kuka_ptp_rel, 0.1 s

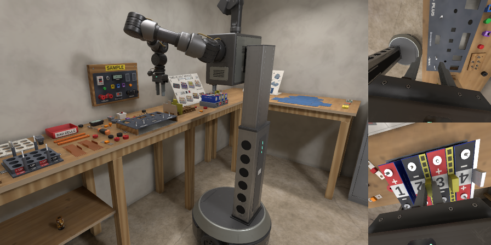R joints 102 60 -125 97 -64 3 -54, 475 -486 969, 0 0 -100, -1 -100 0, 13. L joints 117 41 -123 134 -66 5 77, 401 281 1072, 0 0 -100, 98 -18 0, 46. Torso joints 843. Base. Camera -596 1266 1321, 60 -74 -30, -77 -63 0

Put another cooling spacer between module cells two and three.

R: PTP_REL {A1 0.02, A2 0.00, A3 0.01, A4 0.06, A5 -0.02, A6 -0.03, A7 0.05}
R: GRIP(26.1)
L: PTP_REL {A1 0.01, A2 0.05, A3 -0.01, A4 0.02, A5 0.00, A6 -0.02, A7 -0.02}
